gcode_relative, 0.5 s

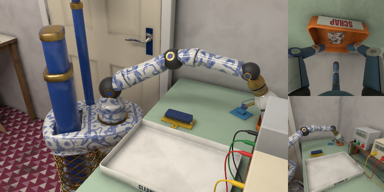R 732 -347 40, 50 -29 -81, 78 55 28, 62, tips 0 -39 140, 34 19 141, -34 19 141. Base. Camera 53 -1119 698, 13 84 -52, 99 -16 -1

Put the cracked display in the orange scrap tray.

G91 G1 X-11.6 Y5.4 Z60.2 A0.0 B0.0 C0.0 S61.9
M100 (thumb) 0.0 -0.7 1.6
